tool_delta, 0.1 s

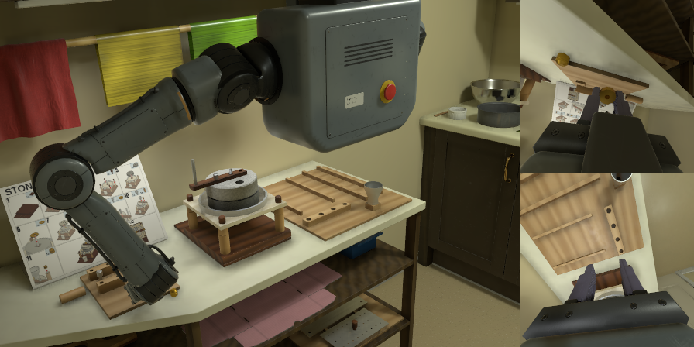R 138 503 1497, 0 100 0, 45 0 -89, 44. L -352 721 1036, -44 64 63, -77 9 -63, 28. Base. Camera 776, -2 37 93, 100 6 0

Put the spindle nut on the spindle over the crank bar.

R500500500 L484459480498510470472 B500500500
